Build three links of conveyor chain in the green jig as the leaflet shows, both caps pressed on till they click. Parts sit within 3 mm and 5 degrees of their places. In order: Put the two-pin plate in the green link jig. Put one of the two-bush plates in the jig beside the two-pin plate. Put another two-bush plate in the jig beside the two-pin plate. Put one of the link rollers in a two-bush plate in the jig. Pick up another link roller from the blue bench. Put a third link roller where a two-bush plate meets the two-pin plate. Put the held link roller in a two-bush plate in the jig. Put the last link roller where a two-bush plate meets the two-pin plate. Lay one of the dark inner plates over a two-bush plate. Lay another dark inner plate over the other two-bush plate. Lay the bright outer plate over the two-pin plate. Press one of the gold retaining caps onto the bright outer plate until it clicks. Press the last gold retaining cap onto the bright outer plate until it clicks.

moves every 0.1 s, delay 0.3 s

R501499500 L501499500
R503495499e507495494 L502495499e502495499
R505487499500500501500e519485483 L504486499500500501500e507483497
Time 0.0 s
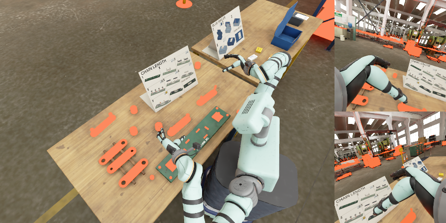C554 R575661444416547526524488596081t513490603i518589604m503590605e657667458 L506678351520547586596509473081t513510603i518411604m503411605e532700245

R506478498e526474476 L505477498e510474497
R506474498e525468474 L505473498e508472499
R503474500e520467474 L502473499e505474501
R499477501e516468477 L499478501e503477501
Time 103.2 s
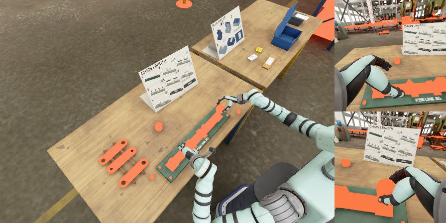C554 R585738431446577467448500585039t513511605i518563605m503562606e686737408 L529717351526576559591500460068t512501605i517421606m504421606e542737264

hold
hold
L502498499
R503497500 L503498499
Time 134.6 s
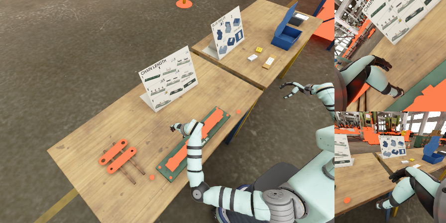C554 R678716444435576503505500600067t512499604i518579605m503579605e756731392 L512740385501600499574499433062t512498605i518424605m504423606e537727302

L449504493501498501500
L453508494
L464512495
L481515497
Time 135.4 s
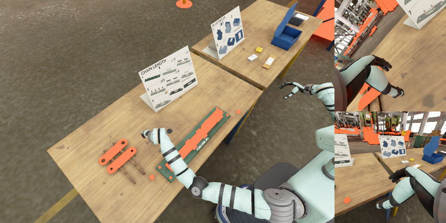C554 R677716444436576503505500600067t512499604i518579605m503579605e756731392 L475747379501600500576499435062t512498605i518424606m504423606e536719306

hold
hold
hold
L502499500
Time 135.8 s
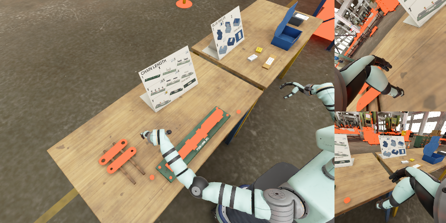C554 R678716444436576503505500600067t512499604i518579605m503579605e756731392 L475749380500600500576500435062t512498605i518424606m504423606e536719307

hold
hold
L501498499
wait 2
B502507500
B507518500
B512530500
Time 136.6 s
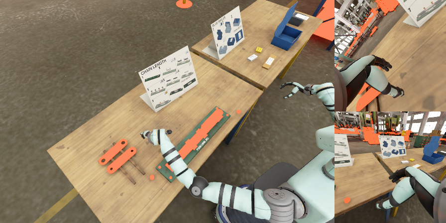C554 R678716444436576503505500600067t512499604i518579605m503579605e756731392 L475749380500600500576500435062t512498605i518424606m504423606e536720307

B515541500
B518550499
B521554499
B522556500
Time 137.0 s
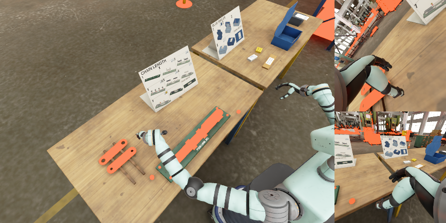C554 R668717442435576503505500600067t512499604i518579605m503579605e748731391 L466748378499600500576500435062t512498605i518424606m504423606e528719305

B520555500
B518549499
B516542499
B512532500
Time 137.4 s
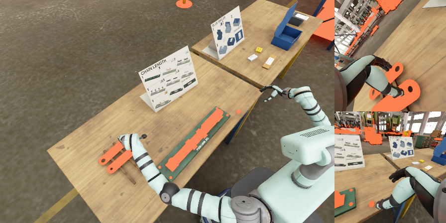C554 R642716437436576503505500600067t512499604i518579605m503579605e723731386 L440749373500600500576500435062t512498605i518424606m504423606e504720301

B508520500
B503508500
hold
hold
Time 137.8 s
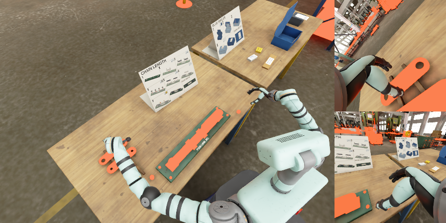C554 R624716433436577504505500600067t512499604i518579605m503579605e704731381 L422749370500600500575500434062t512498605i518424606m504423606e484720296

hold
hold
hold
hold
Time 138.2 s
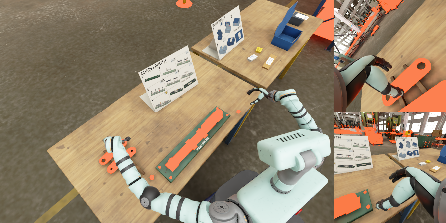C554 R625716433435576503505500600067t512499604i518579605m503579605e702731381 L422748370500600500576500434062t512498605i518424606m504423606e482720296

hold
L502499499
L501507498
L501515498
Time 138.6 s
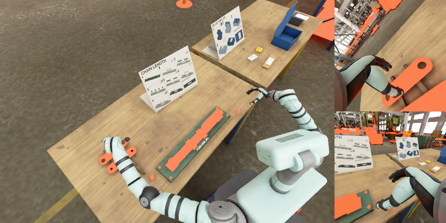C554 R624716433436576503505500600067t512499604i518579605m503579605e702731381 L421749370500600500576500434062t512498605i518424606m504423606e482720296

L501521498
L501522499
L501518499
L501513499
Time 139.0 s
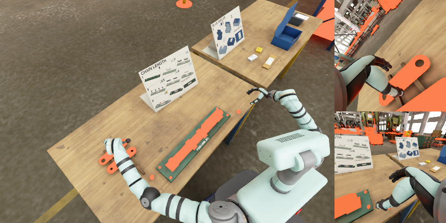C554 R624716433436576503505500600067t512499604i518579605m503579605e702731381 L422755369500600500575500434062t512498605i518424606m504423606e483722296

L501506499
hold
hold
hold
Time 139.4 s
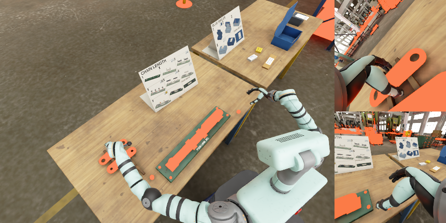C554 R624716433436576503505500600067t512499604i518579605m503579605e702731381 L422762369500600500575500434062t512498605i518424606m504423606e484725296

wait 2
L500498498
hold
L500498499
hold
L501498499
Lt500498500i500502500m500502500
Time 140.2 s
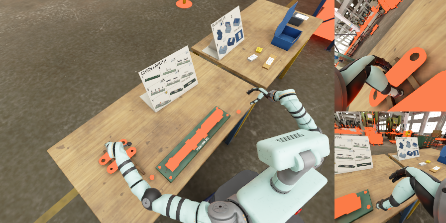C554 R624716433436576503505500600067t512499604i518579605m503579605e702731381 L422762369500600500575500434062t512498605i518424606m504423606e484725296

Lt500496500i500504500m500504500
Li500504500m500505500
Lt500496500i500504500m500505500
Lt500496500i500505500m500505500
Lt500496500m500505500
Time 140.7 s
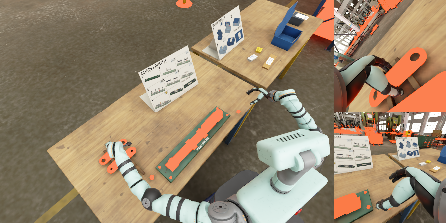C554 R624716433436576503505500600067t512499604i518579605m503579605e702731381 L422762369500600500575500434057t512496605i518426605m504425606e484725296

Lt500496500i500505500m500506500
Lt500496500i500499500m500501499
Lt500501500i499500500m500501499
Lt501486499i499509499m500506499
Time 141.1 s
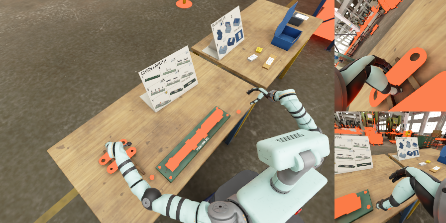C554 R624716433436576503505500600067t512499604i518579605m503579605e702731381 L421762369500600500576500434048t512491605i518431606m504431606e484725296

Lt502472494i499519497m500511498
Lt503463488i500525494m500515496
hold
L501497499t503463487i500526493m500516496
L501495499
L501492499
L501489499
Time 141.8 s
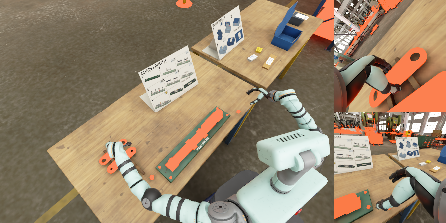C554 R624716433436576503505500600067t512499604i518579605m503579605e702731381 L422762369500600500576500434043t513488604i518433605m504433605e484725296

L501485499
L501482499
L501481499
L501483499
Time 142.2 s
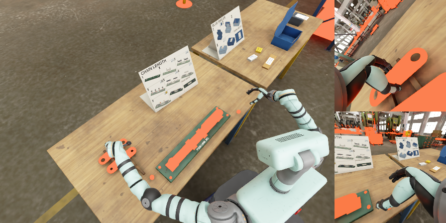C554 R624716433436576504505500600067t512499604i518579605m503579605e702731381 L421758369500600500576500434042t512488604i519434605m504433606e484724295

L502489499
hold
hold
L503487499t505463488
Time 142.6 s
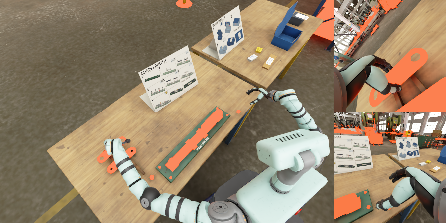C554 R624716433436576503505500600067t512499604i518579605m503579605e702731381 L422753369500600500576500434042t512488604i519434605m504433606e483722296

L507478499
L520475499
L534476500
L544481500
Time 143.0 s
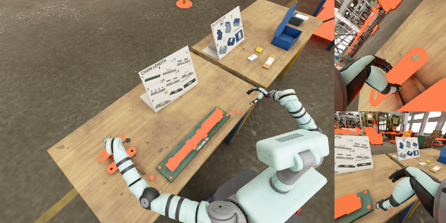C554 R624716433436576503505500600067t512499604i518579605m503579605e702731381 L423749369500600500576500434042t513488605i519434605m504433606e482721295

L550485501500501500500
L552486501
L552487501
L552487501
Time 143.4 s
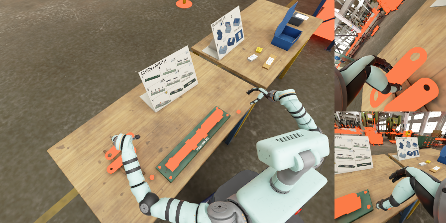C554 R624716433436576503505500600067t512499604i518579605m503579605e702731381 L438742370499600500575501434042t514489605i519434605m504434606e482724291

L552487501
L552487502
L552487502t502462487i498525493
L552487501
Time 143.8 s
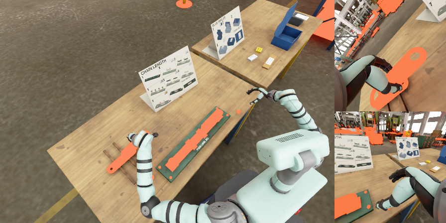C554 R624716433436576503505500600067t512499604i518579605m503579605e702731381 L460737370498600500575501434042t514489605i519434605m504434606e483728288

L552487501499501499500
L552486501
L552487501e493467516
L548491501e495466516
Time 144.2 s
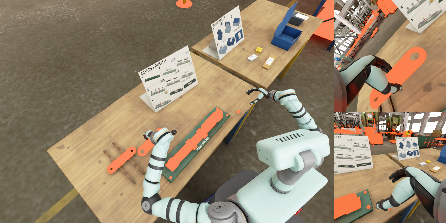C554 R624716433436576503505500600067t512499604i518579605m503579605e702731381 L483732371499600500575501434042t514489605i517434605m503434606e484727292

L542496500e498472516
L529504500e500483511
L514511499e501498504
L505507499e501504501
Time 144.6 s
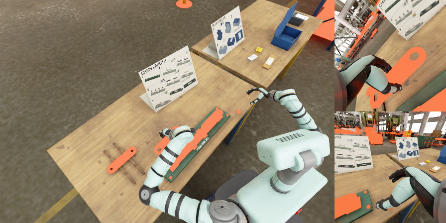C554 R624716433436576504505500600067t512499604i518579605m503579605e702731381 L504729372498600500575501433042t514489605i517434605m503434606e482715299

hold
Lt501462487m501515496
hold
B499500500
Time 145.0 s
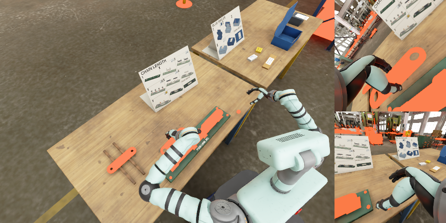C554 R624717433436576503505500600067t512499604i518579605m503579605e702731381 L510733372499600500575500433042t514489605i517434605m503434606e482712301

B490498500
B477494499
B468492498
B467492498
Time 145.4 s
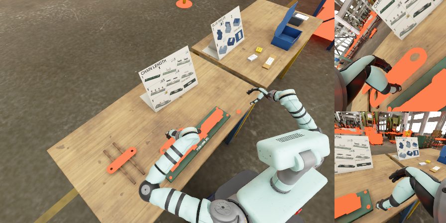C554 R625717433436577503505500600067t512499604i518579605m503579605e703731379 L510734372500600499575499433042t512488604i517434605m504433606e483712300

B477495498
hold
hold
hold
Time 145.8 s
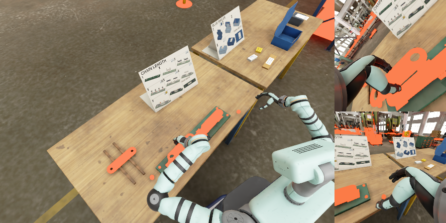C554 R638715421435576504506499600067t512499604i518579605m503579605e713731370 L523731360499600500574501433042t511488604i517434605m504433606e493712292

hold
hold
hold
hold
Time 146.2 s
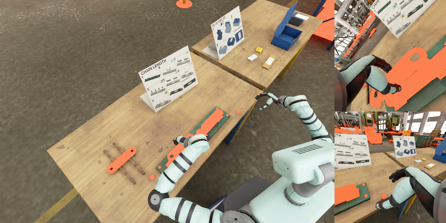C554 R634717424436577503506500600067t512499604i518579605m503579605e713731370 L520734363500600499574499433042t511488604i517434605m504433606e493712292

hold
hold
hold
L500497498
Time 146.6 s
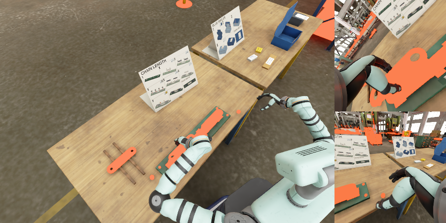C554 R636716423435576504506500600067t512499604i518579605m503579605e713731370 L521733362499600500574500433042t511488604i517434605m504433606e493712292

L500498497500500501500
L500503498
L499508499t505462487
L499511499
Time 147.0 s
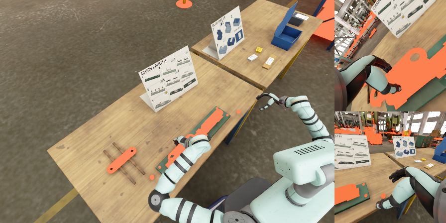C554 R636716423436576504506500600067t512499604i518579605m503579605e713731370 L521733362499600499574500433042t511488604i517434605m504433606e493712292

L500511499
L501511498
L501510498
L501510498e504515498
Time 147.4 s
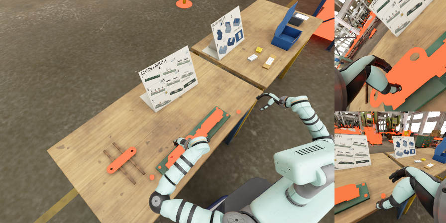C554 R636716423436576504506500600067t512499604i518579605m503579605e713731370 L520738362499600499574500433042t512488604i517434605m504433606e493715291

L500509499
L500504499
hold
hold
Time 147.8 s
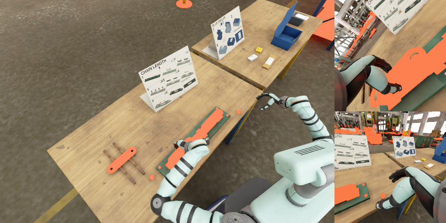C554 R636716423436576504506500600067t512499604i518579605m503579605e713731370 L521744362499600499574500433042t513488604i517434605m504433606e494720290

L500497498499502500500
L500498498499503500500
hold
hold
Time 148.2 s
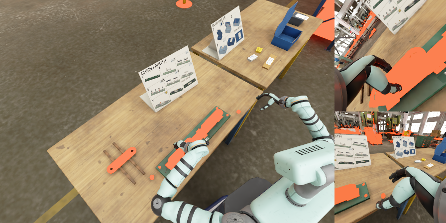C554 R636716423436576504506500600067t512499604i518579605m503579605e713731370 L521744362499600499574500432042t513488604i517434605m504433606e495722289

hold
L501499499
L501502499
L500504498
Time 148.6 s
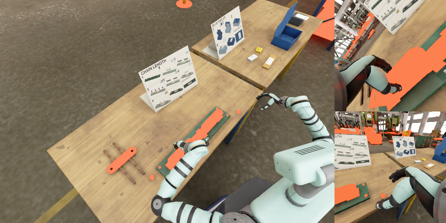C554 R636716423436576504506500600067t512499604i518579605m503579605e713731370 L521745362499600498572500431042t513488604i517434605m504433606e495723289

L500504498
hold
hold
hold
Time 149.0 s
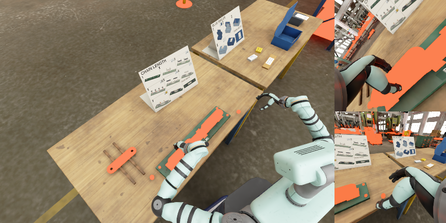C554 R636716423436576504506500600067t512499604i518579605m503579605e713731370 L521747362499600498572500431042t513488604i517434605m504433606e495724289

L500498499t501480496i500513498m500508498
Lt500501500i500501500m500501500
Li500499500m500499500
Lt500501500i500498500m500498500
Lt500501500i500498500m500498500
Lt500501500i500497500m500497500
Lt500507500i500492500m500493500
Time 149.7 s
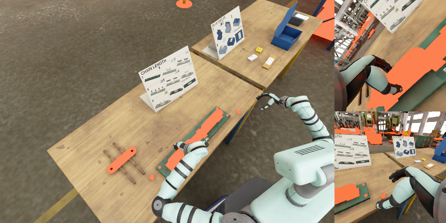C554 R636716423436576504506500600067t512499604i518579605m503579605e713731370 L521747362499600498572500431047t513491605i517432605m504432606e495725288

Lt500508500i500491500m500491500
Lt500506500i500495500m500495500
Lt500502500i500499500m499498499
L501493498t500499500
L501483498t500499500
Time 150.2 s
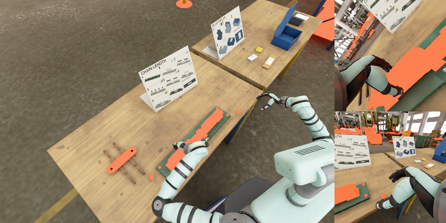C554 R636716423436576504506500600067t512499604i518579605m503579605e713731370 L521747362499600498572500431060t513497605i517424606m504425606e495724288

L498475499
L493470499
L482476498e495490495
L467489496e496506485
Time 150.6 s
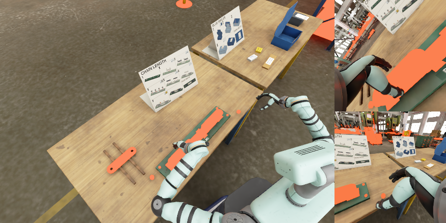C554 R636716423436576504506500600067t512499604i518579605m503579605e713731370 L521743362499600498572500431063t512498605i517423606m503423605e494720290

L456499495
L449503495
L446504494
L446504494501500501500m500501500
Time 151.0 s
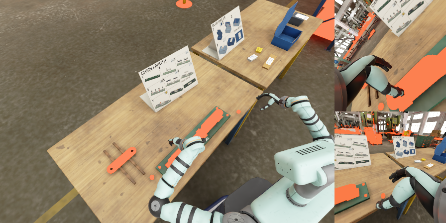C554 R636717423435576504506500600067t512499604i518579605m503579605e713731370 L510736361499600498572499431063t512498605i517423606m503423605e492719284

L446504495
L446504495501500500500
L445504494
L445504495
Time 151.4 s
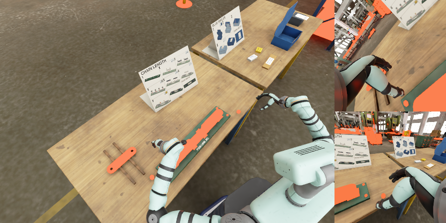C554 R636716423436576504506500600067t512499604i518579605m503579605e713731370 L489737360499600498572499431063t512498605i517423606m503423605e491721277

L446504495501500501500
L447503495
L448505496501500501500
L451509496
